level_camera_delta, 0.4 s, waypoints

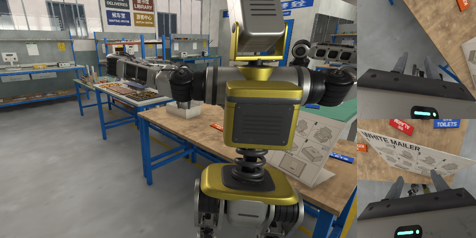R 515 228 890, 13 97 20, 82 1 -57, 70. L 25 308 1019, 6 95 31, 98 1 -21, 44. Base. Camera 576, 0 35 94, 100 1 0

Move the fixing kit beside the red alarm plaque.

R500500500 L501501501 B519500481
